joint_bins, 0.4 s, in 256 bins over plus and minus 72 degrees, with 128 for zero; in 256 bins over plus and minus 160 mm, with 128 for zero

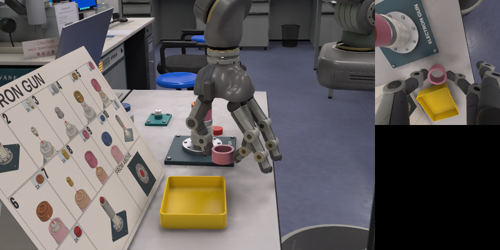R joints -39 53 47 79 -62 78 -99, 314 594 60, 0 -1 -100, -98 21 0, 41, tips 0 -33 176, 30 99 175, 0 30 178, -30 102 173. Torso joints 737. Camera 109 1430 427, 30 -89 -34, -95 -31 -2

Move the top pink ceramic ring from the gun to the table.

127 132 128 128 126 125 131 43 128 128 128 128 126 129 128 128 128 128 124 130 128
